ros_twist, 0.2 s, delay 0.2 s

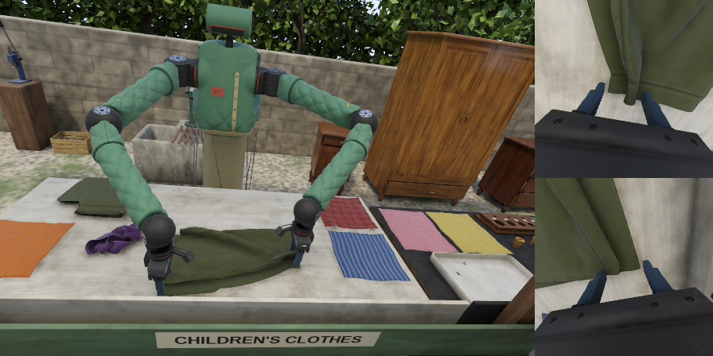R 972 -127 845, -6 0 -100, 100 -1 -6, 65. L 849 309 846, -6 0 -100, -100 -2 6, 64. Base. Camera 1568 56 1565, -86 13 -48, 8 99 12

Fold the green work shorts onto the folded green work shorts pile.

right_twist: {linear: {x: 0.009, y: -0.006, z: 0.120}, angular: {x: -0.02, y: -0.09, z: -0.29}}
right_gripper: {position: 0.068}
left_twist: {linear: {x: 0.017, y: 0.010, z: 0.119}, angular: {x: 0.00, y: -0.06, z: 0.29}}
left_gripper: {position: 0.068}
cmd_vel: {linear: {x: 0.000, y: 0.000}, angular: {z: 0.00}}
